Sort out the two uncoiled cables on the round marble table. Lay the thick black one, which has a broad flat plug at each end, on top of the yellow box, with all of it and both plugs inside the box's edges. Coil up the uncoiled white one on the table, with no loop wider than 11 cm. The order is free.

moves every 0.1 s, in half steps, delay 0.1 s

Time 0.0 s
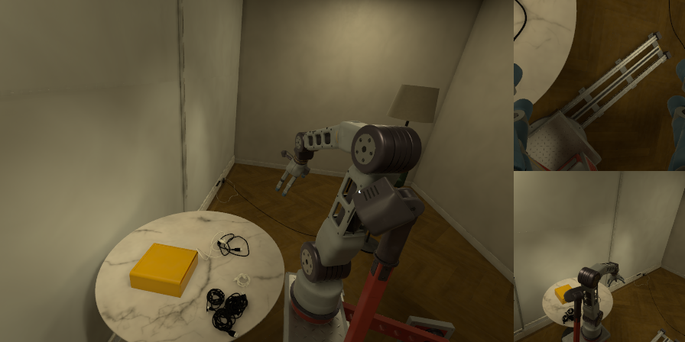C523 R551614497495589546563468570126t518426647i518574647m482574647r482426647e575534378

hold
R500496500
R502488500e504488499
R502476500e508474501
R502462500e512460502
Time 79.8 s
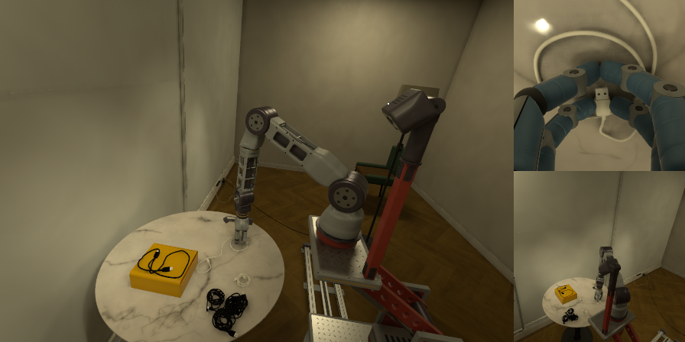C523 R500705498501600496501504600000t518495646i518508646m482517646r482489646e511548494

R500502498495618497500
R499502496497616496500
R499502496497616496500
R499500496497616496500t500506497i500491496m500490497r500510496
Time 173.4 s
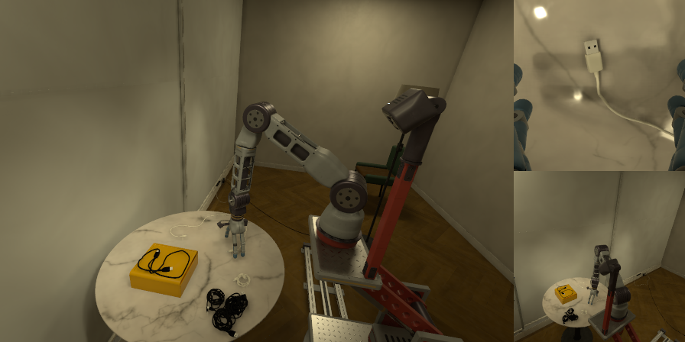C523 R493699484499600497463502593126t518426647i518574647m482574647r482426646e508542480

R499504496498496498500t500508500i500492500m500493500r500509500
R499508496498492498500t500510500i500490500m500491500r500510500
R499508496500492500500t500510500i500490500m500490500r500510500
R502508498500492500500t500508500i500490500m500489500r500510500
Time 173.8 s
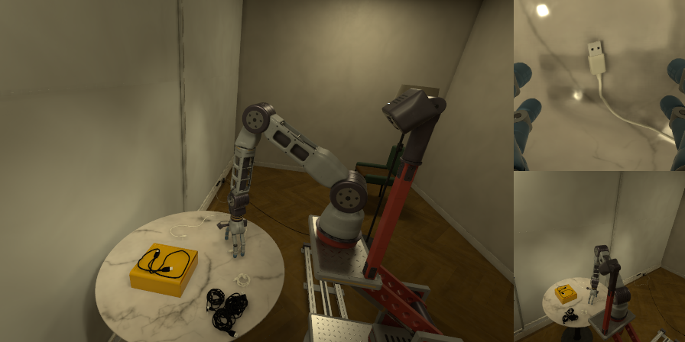C523 R493700483500600496460504591112t518436647i518564647m482565647r482436647e508543480

R501506496500492500500t500506500i500489500m500489500r500511500
R500506498500494500500t500505500i500489500m500489500r500512500
R500504498500496500500t500505500i500489500m500489500r500512500
Rt500506500i500489500m500489500r500512500
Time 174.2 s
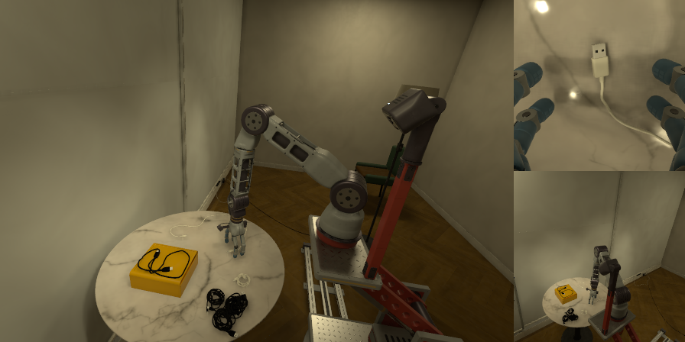C523 R493702483500600496455503589089t518445647i518550647m482550647r482451647e507544480

R500502498500498500500t500507500i500489500m500489500r500511500
Rt500508500i500489500m500489500r500511500
Rt500509500i500489500m500488500r500512500
Rt500509500i500488500m500488500r500512500
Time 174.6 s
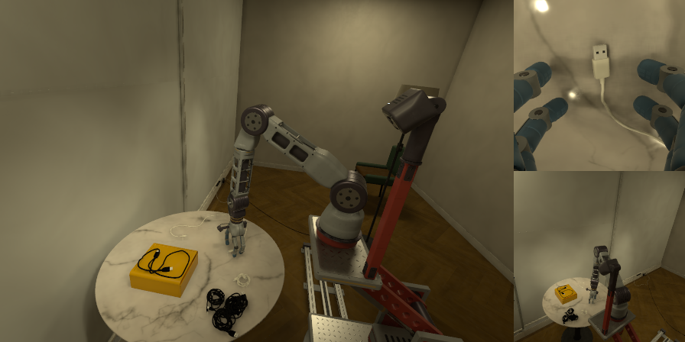C523 R493702483500600496455503589069t518453647i518539647m482539647r482463647e507544480

Rt500509500i500488500m500488500r500512500
Rt500509500i500488500m500488500r500511500
Rt500510500i500494500m500494500r500505500
Rt500511500i500494500m500495500r500504500
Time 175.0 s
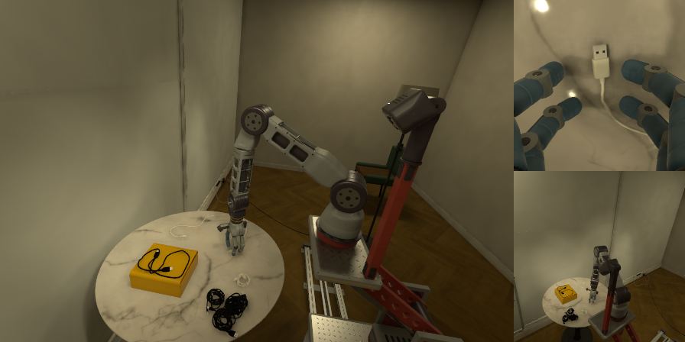C523 R493702483500600496455503589044t518465647i518525647m482525647r482476647e507544480

Rt500511500
Rt500506500
Rt500506500
Rt500505498i500494498m500494498r500506498
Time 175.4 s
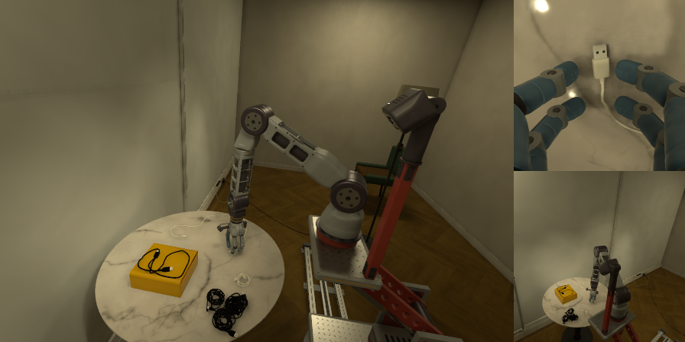C523 R493702483500600496455503589028t518477647i518521647m482521647r482479647e507544480

Rt500502500i500500499m500499500r500500499
Ri500501500r500499500
R500502500i500501501m500501501r500498501
R500510500500500498500t500501500i500501501
R500518500
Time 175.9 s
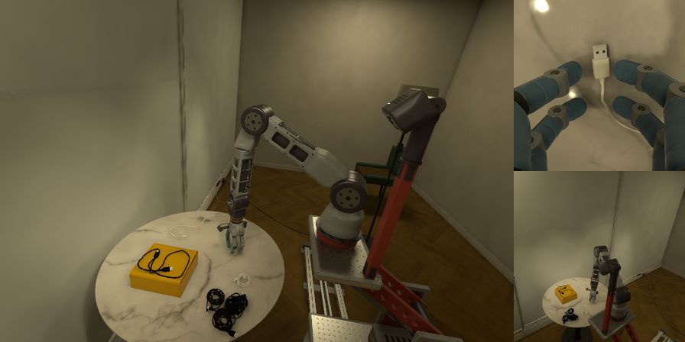C523 R493702483500600496455503589026t518479647i518520647m482520647r482480646e507545480

R500518500
R500514500500500498500
R498510500
R500508500m500501500
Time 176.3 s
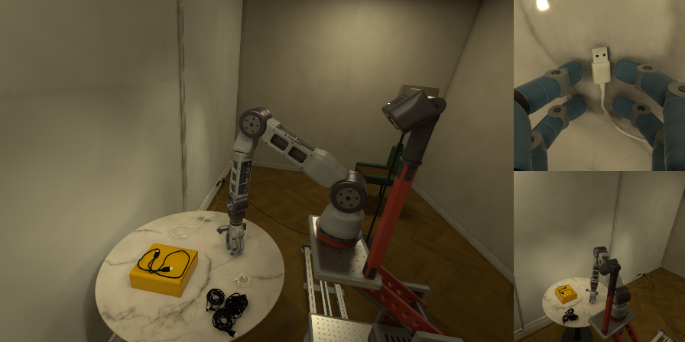C523 R493705483501600496455504589024t518480647i518520647m482519646r482480647e505548480

R500508500
hold
Rm500502501
hold
Rt500501500
Rt500505500i500497501m500498501r500504500
Rt500506500i500496501m500497501r500505500
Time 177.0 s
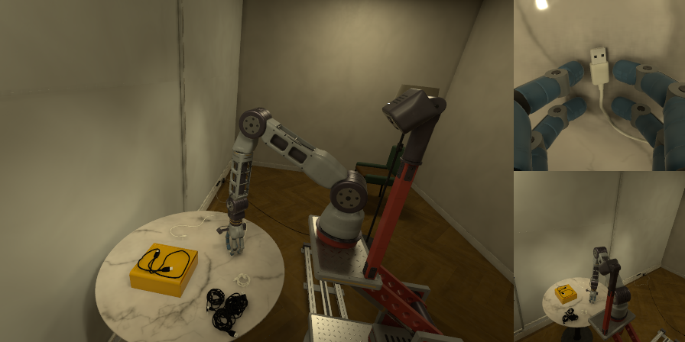C523 R493705483501600496455504589024t518480647i518519646m482519646r482480647e505548480

Rt500506500m500497501r500505500
Rt500506500i500495500m500496501r500505500
Rt500506500i500494500m500496500r500505500
Rt500506500m500495500r500505500
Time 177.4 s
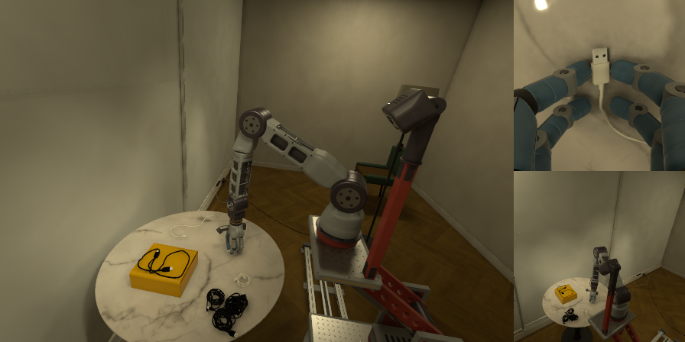C523 R493705483501600497455503589014t518488647i518517647m482517647r482486647e505548480

Rt500500499i500499499r500505500
Rm500495500r500505500
Rm500495500r500505500
Ri500499500r500505500
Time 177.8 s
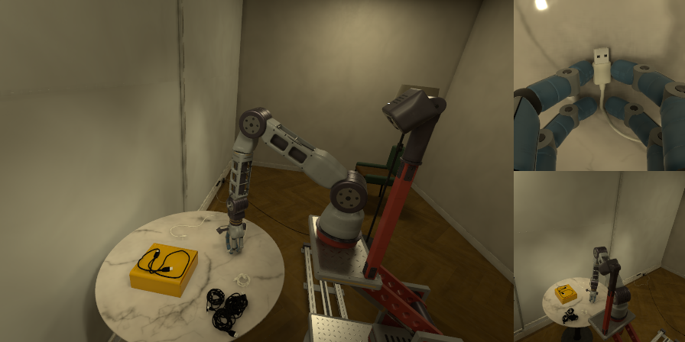C523 R493705483501600497455503589014t518488647i518518646m482513646r482491647e505548480

Ri500500501
Rm500496500
Rm500495500r500503500
Rr500506500
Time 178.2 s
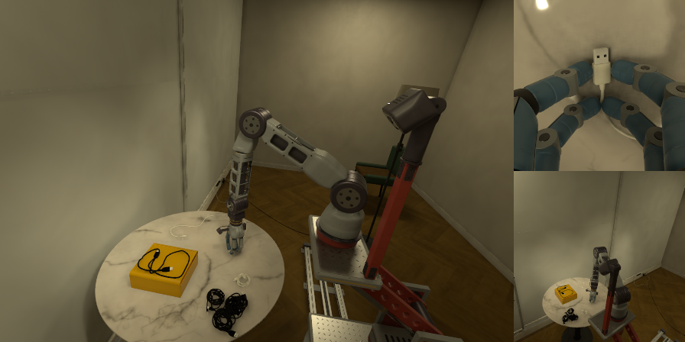C523 R493705483501600496455504589014t518487647i518518647m482509647r482494647e505548480

Rm500495500
Rm500494500
Ri500499499
Rm500493499
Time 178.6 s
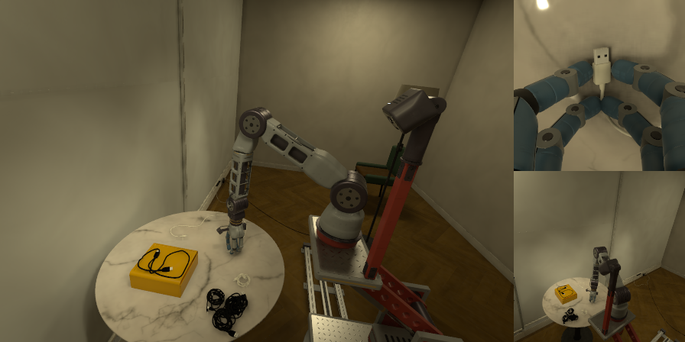C523 R494705483501600496455504589015t518488646i518518647m482508648r482495648e505547480

Rt500503499i500493498m500493497r500508497
Rt500507497i500488496m500488494r500513493
R498510500498500500500t500510496i500483494m500483491r500519490
Rt500509497i500487495m500485493r500516492
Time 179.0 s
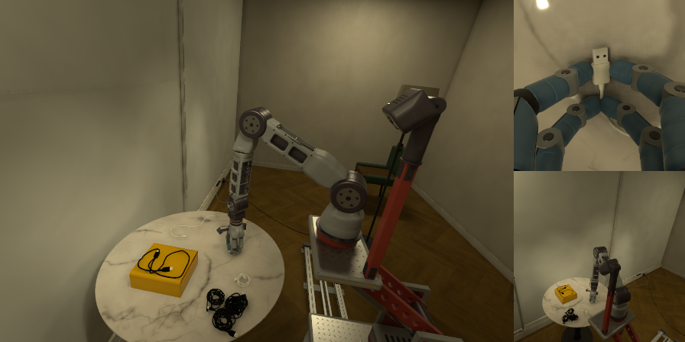C523 R494705482502600496455504589011t518488646i518515646m482507647r482496647e505548480

Rt500505498i500492497m500489496r500511495
hold
hold
R498508502498544498500
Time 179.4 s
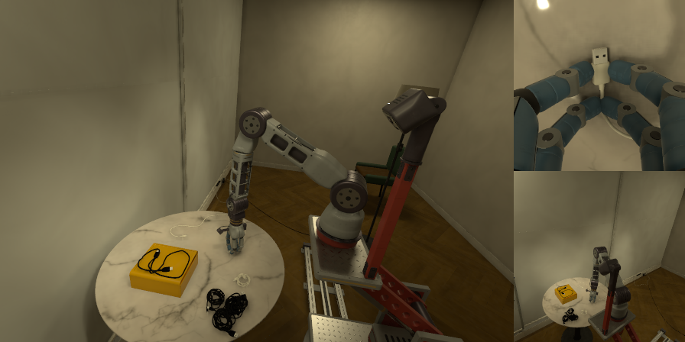C523 R494705482502600496455504589011t518488646i518515646m482507647r482496647e505548480

R499506504498590498500
R501506504497614496500
R501506504497616496500
R501506506497616496500
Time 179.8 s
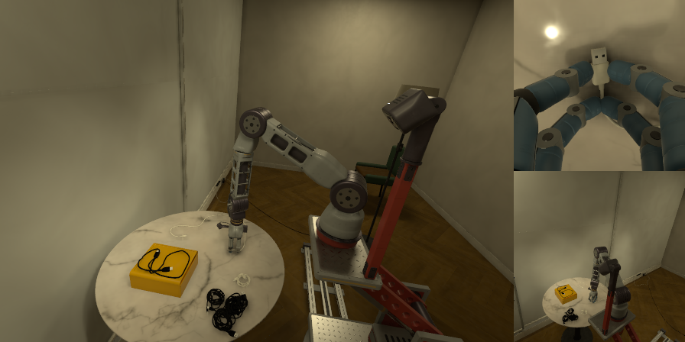C523 R494705483500600495521505598011t518488646i518515646m482507647r482496647e506548482

R503506508497618496500
R503506510495618497500t500508497i500490497m500487494r500514494
R505504509495618497500i500489496m500486494r500515493
R505504509497618496500t500510496i500488496m500484493r500516492
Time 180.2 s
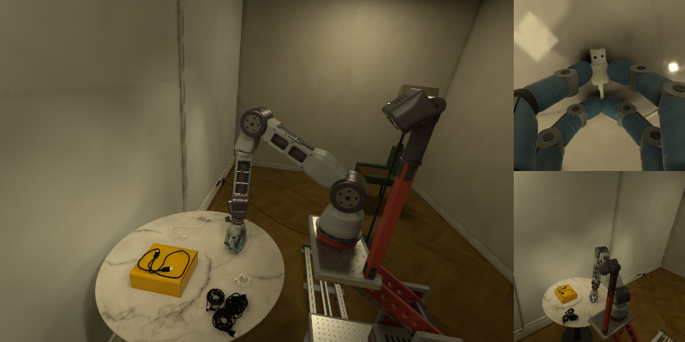C523 R494705484499600494579505561011t518487646i518514646m482507647r482496647e506548483

R508504511497618494500i500487495m500483492r500517491
R508504511495616495500
R510504513495616495500
R510504513497618494500
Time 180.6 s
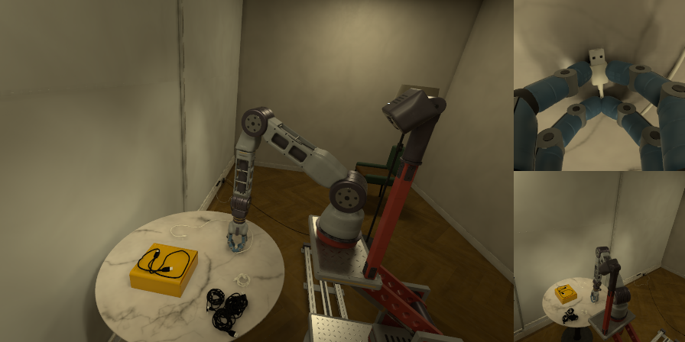C523 R495705487497600494597502475010t518487647i518513645m482507647r482496647e508547486

R512504513497618494500
R510504511495618495500
R512506511495616497500
R510506511495616497500t501507498i500493498m500489495r500512495
